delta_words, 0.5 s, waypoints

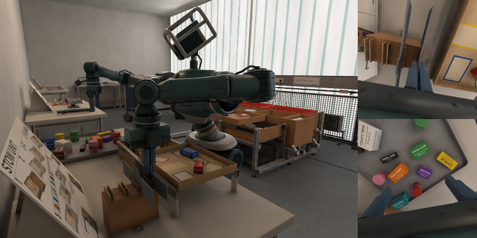R -448 188 1168, 1 100 0, -13 0 99, 110. L -81 257 547, 0 100 0, 84 0 54, 2. Base. Camera 1169, 0 21 98, 100 1 0

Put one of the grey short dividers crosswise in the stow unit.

R right 0 L left 8 up 76 away 52 ccw 13 close 2 B500500500
